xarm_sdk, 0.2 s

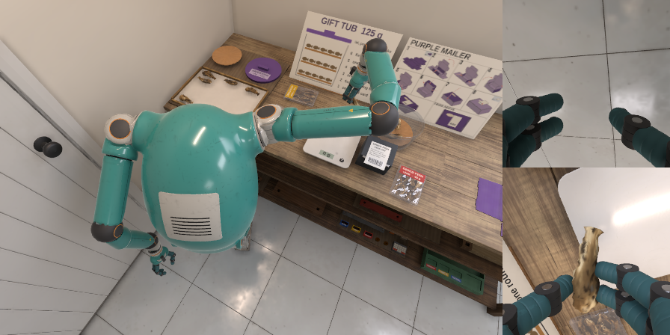R 353 -575 899, 11 1 -99, -72 69 -7, 15, tips 0 -18 145, 12 15 147, -12 14 147. L -250 251 340, -30 -11 -95, 77 -61 -17, 39, tips 0 29 146, 12 -28 146, -12 -28 146. Base. Camera -454 -212 1678, 51 4 -86, 4 -100 -3
right.set_servo_cartesian([353.2, -575.3, 899.3, -175.9, 4.6, -133.4])
right.set_gripper_position(104)
right.move_thumb(0.0, -18.1, 145.2)
right.move_index(11.5, 14.9, 146.6)
right.move_middle(-11.5, 14.0, 146.7)
left.set_servo_cartesian([-250.2, 251.1, 340.3, -169.6, 15.8, 54.7])
left.set_gripper_position(265)
left.move_thumb(0.0, 28.7, 145.8)
left.move_index(11.5, -27.8, 146.3)
left.move_middle(-11.5, -27.8, 146.3)
base.move(0.0, 0.0, 0.0)

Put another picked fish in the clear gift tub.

right.set_servo_cartesian([335.5, -638.5, 901.2, -175.2, 4.6, -135.8])
right.set_gripper_position(6)
right.move_thumb(0.0, -9.3, 142.0)
right.move_index(11.5, 8.3, 144.6)
right.move_middle(-11.5, 7.2, 144.2)
left.set_servo_cartesian([-250.4, 251.3, 340.4, -169.6, 15.8, 54.7])
left.set_gripper_position(269)
left.move_thumb(0.0, 28.4, 145.4)
left.move_index(11.5, -28.1, 146.4)
left.move_middle(-11.5, -28.1, 146.4)
base.move(0.0, -0.1, 0.0)
